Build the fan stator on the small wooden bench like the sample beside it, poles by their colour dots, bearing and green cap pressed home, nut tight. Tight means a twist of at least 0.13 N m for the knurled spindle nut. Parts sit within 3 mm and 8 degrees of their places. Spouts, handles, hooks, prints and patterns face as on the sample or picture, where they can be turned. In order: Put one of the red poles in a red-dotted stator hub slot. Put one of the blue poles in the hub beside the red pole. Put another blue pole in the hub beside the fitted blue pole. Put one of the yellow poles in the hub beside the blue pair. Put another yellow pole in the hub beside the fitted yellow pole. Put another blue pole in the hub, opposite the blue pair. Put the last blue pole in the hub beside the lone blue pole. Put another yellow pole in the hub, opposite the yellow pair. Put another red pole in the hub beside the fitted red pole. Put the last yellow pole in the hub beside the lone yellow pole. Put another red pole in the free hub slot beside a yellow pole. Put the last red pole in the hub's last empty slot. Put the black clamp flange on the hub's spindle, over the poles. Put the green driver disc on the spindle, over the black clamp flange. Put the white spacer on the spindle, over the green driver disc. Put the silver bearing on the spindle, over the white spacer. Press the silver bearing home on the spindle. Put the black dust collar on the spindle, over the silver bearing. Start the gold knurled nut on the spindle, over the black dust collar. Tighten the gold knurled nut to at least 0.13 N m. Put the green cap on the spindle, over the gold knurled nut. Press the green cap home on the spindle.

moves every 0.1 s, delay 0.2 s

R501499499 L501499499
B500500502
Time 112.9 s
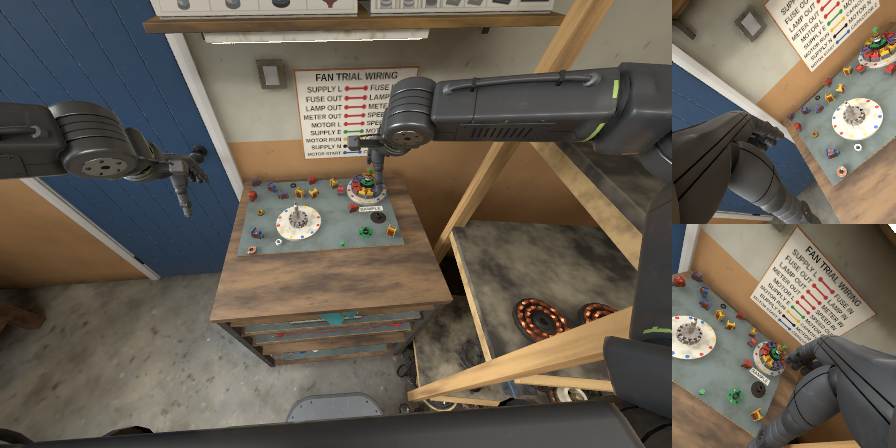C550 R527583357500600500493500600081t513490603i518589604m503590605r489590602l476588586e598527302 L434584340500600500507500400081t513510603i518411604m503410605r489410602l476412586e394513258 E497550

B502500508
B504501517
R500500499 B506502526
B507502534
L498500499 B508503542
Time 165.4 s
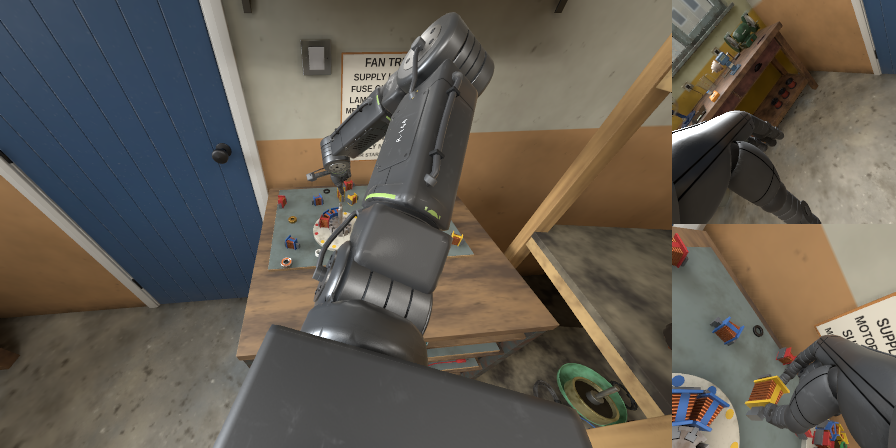C543 R509610409526597503487500599014t513521604i513558605m506537553r492535547l482534543e542518344 L382586195500600500597500476081t513510603i518411604m503410605r489410602l476412586e447515131 E425543

R505503481500522500500
R504507484500517499500
R503510489500511499500
R502510494
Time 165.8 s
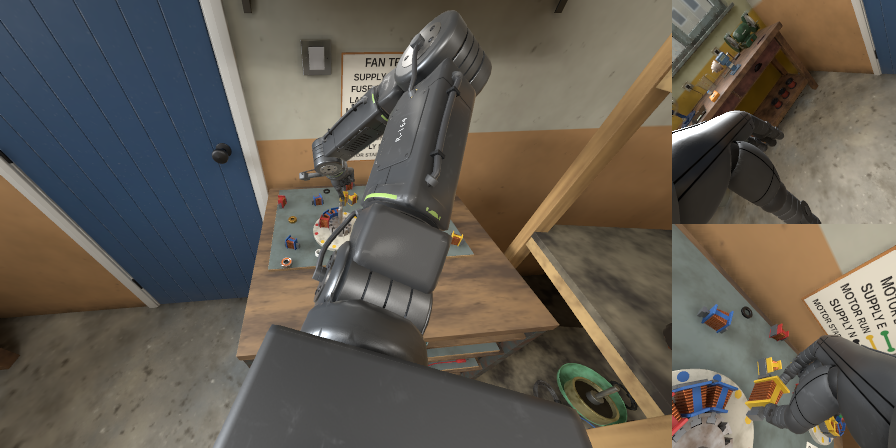C543 R511610403525597497513500599014t513521604i513558605m506537553r492535547l482534543e541517345 L382586195500600500597500476081t513510603i518411604m503410605r489410602l476412586e447515131 E425543

hold
hold
hold
hold
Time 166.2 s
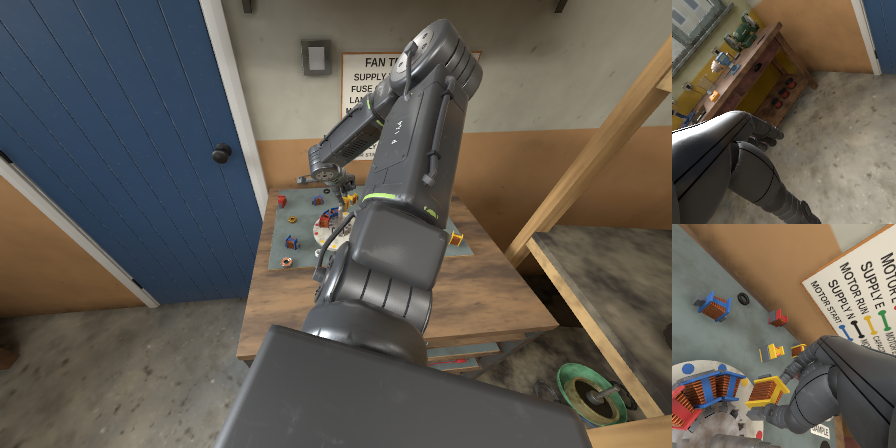C543 R512613400526596494522500597014t513521604i513558605m506537553r492535547l482534543e540519346 L382586195500600500597500476081t513510603i518411604m503410605r489410602l476412586e447515131 E425543

hold
R500501500
R499503501
R499505501
R499505501
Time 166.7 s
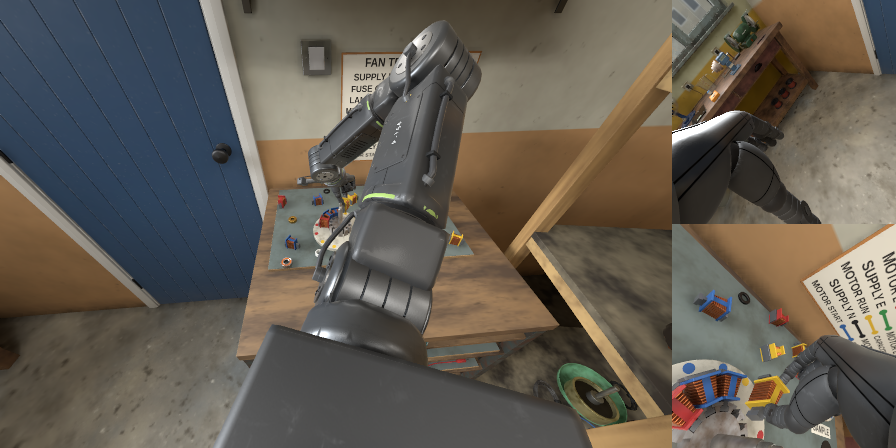C543 R511614400526596494522500597014t513521604i513558605m506537553r492535547l482534543e540520347 L382586195500600500597500476081t513510603i518411604m503410605r489410602l476412586e447515131 E425543

R500506500
R501506499
R501505499
R501505498
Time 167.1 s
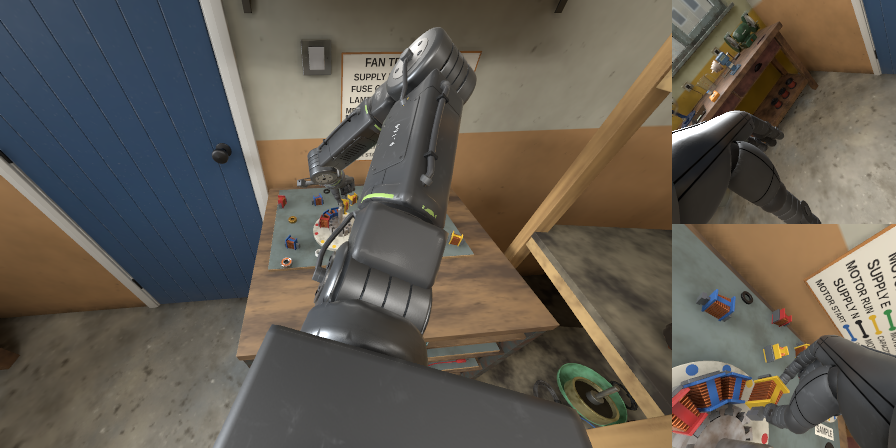C543 R511616401526596494522500597014t513521604i513558605m506537553r492535547l482534543e540521348 L382586195500600500597500476081t513510603i518411604m503410605r489410602l476412586e447515131 E425543

R500504498
R500505497
R500505498
R501505498
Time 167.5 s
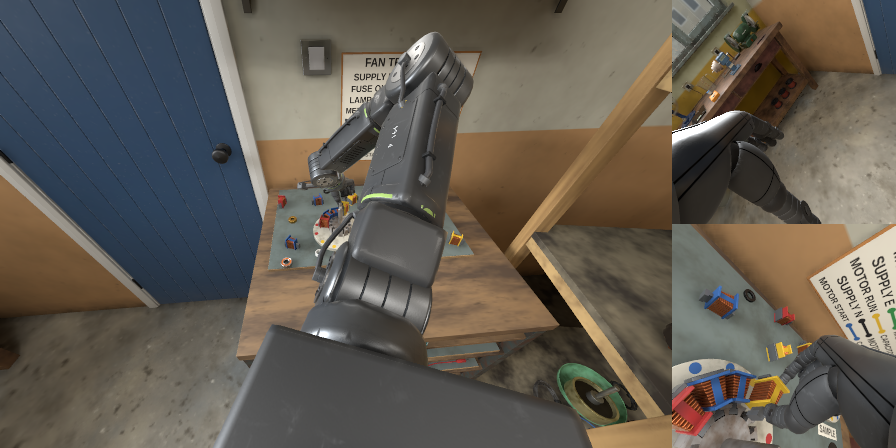C543 R511618401526596494522500597014t513521604i513558605m506537553r492535547l482534543e539523348 L382586195500600500597500476081t513510603i518411604m503410605r489410602l476412586e447515131 E425543

R501505499
R501506499
R501506499
R501506499
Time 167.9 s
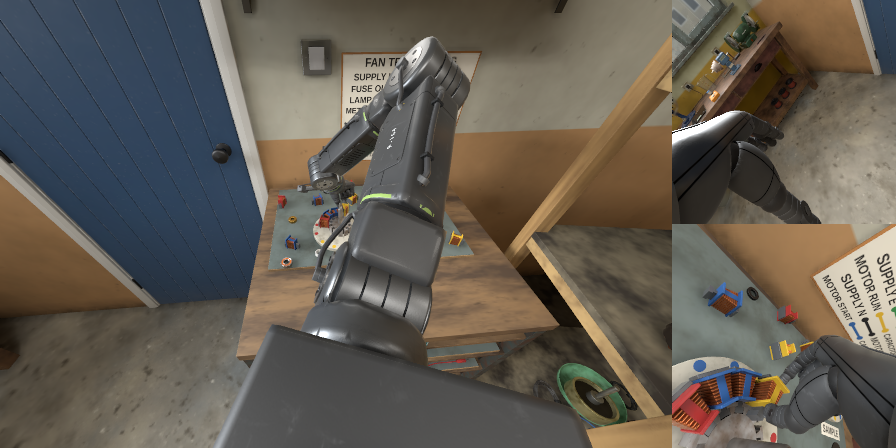C543 R511620400526596494522500597014t513521604i513558605m506537553r492535547l482534543e539524349 L382586195500600500597500476081t513510603i518411604m503410605r489410602l476412586e447515131 E425543

R501506499
R501506499t501507499i501493499r500501500l500501500
R501505499t500503500i500497500
R501503499t500499500i500501500r500499500l500499500
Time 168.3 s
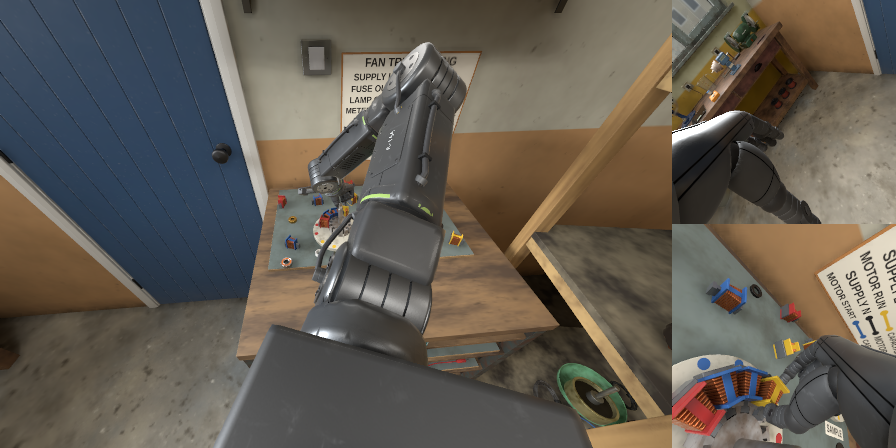C543 R511622400526596494522500597014t513521604i513558605m506537553r492535547l482534543e539525350 L382586195500600500597500476081t513510603i518411604m503410605r489410602l476412586e447515131 E425543

Rt500499500r500499500l500499500
R500500499t500498500i500502500
Rt500498500i500502500
hold
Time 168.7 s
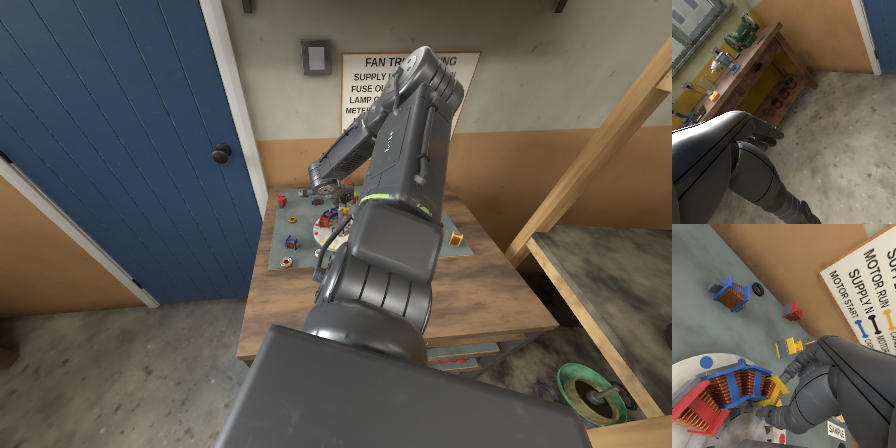C543 R511624400526596494522500597016t513519604i513559605m506537553r492535547l481534543e538526350 L382586195500600500597500476081t513510603i518411604m503410605r489410602l476412586e447515131 E425543

Rt500498500m500499503r500500502l501499503
Ri500501500m500500505r500499503
R501497499i500501500m500500505l501499505
R502490501t500499500m500500505r500499505
R505483505500498500500m500500504l500500503
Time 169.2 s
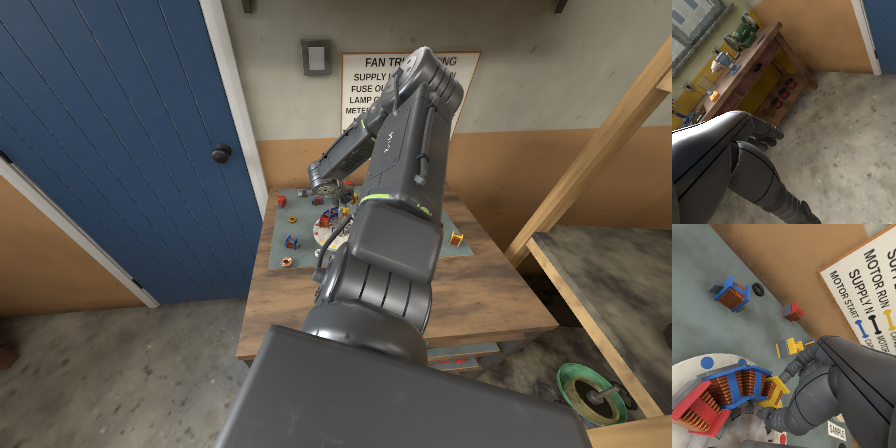C543 R511624400526596494522500597019t513517604i512561605m506537556r492535549l482533545e538527351 L382586195500600500597500476081t513510603i518411604m503410605r489410602l476412586e447515131 E425543

R510478514500492497500m500500503r500500503
R516478523499486494500t500497500i500503500r500500502l500500501
R522481531499481492500l500500501
R526485535499479491500
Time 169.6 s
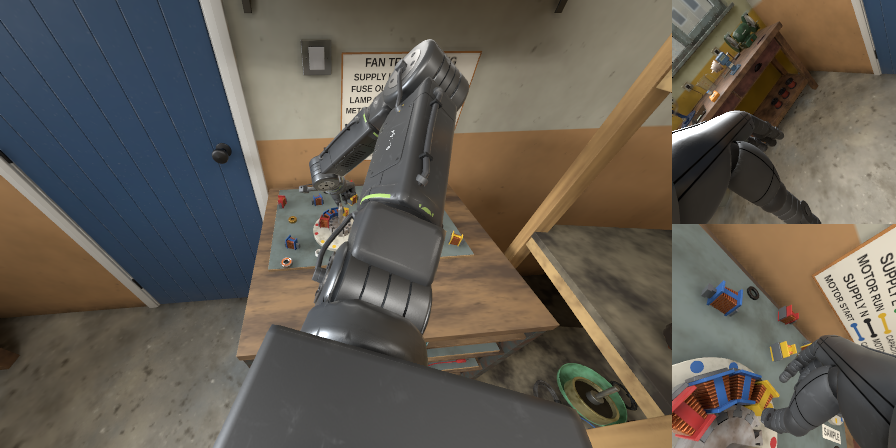C543 R512620402527596495520500598020t513516604i513562605m506537561r492534554l482533549e539524349 L382586195500600500597500476081t513510603i518411604m503410605r489410602l476412586e447515131 E425543

R529489537500477491500m500500501
R529492538501477491500
R530494538502477490500
R530496537502477490500
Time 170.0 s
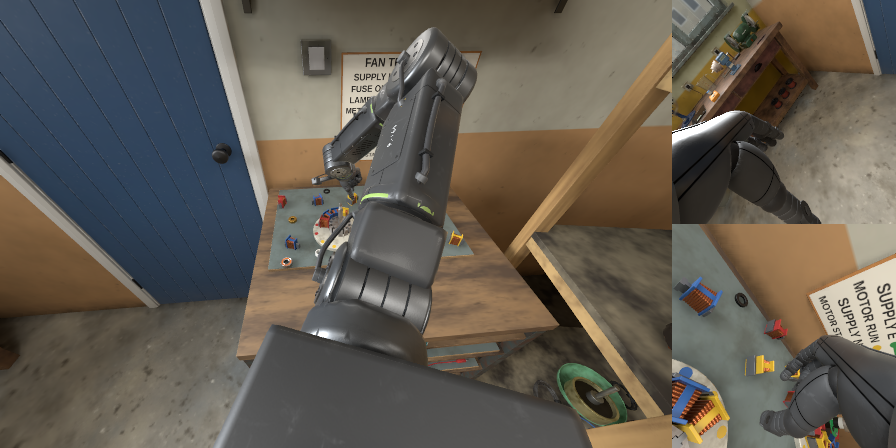C543 R519615413536593500498500600024t513514604i512565605m506537562r492534555l482533550e540521348 L382586195500600500597500476081t513510603i518411604m503410605r489410602l476412586e447515131 E425543

R531498537503477490500
R531500536503477491500
R532502536504477491500
R530506533504478492500
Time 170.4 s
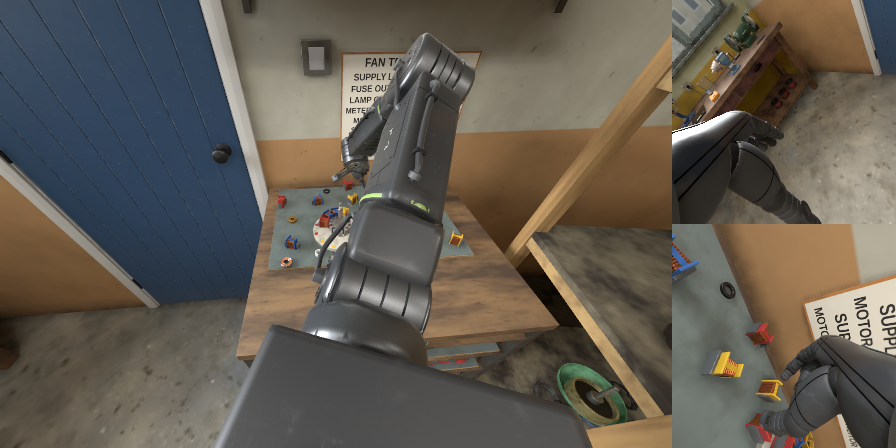C543 R529613426544589512472500596025t513514604i512565605m506537563r492534555l482533550e539523348 L382586195500600500597500476081t513510603i518411604m503410605r489410602l476412586e447515131 E425543

R525510529504481493500
R519514521503486495500
R511514512
R505512505502496499500
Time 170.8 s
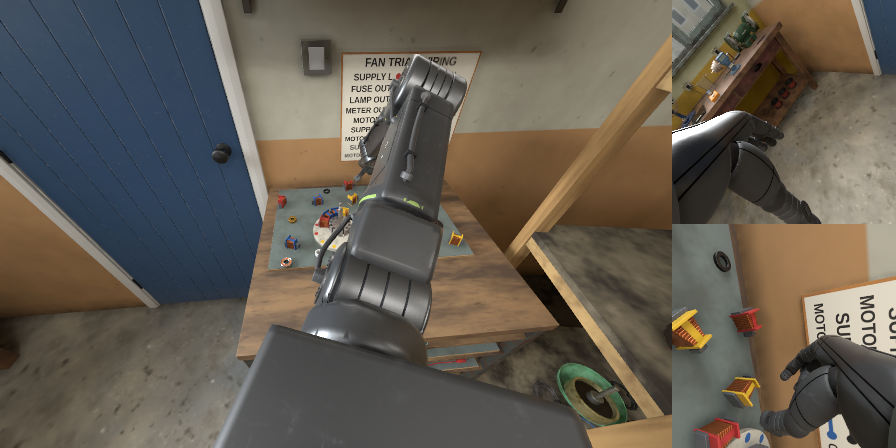C543 R538615438547584527450500586025t513514604i512565605m506537563r492534555l482533550e540529351 L382586195500600500597500476081t513510603i518411604m503410605r489410602l476412586e447515131 E425543

R501507501
hold
hold
R501500499500500500500
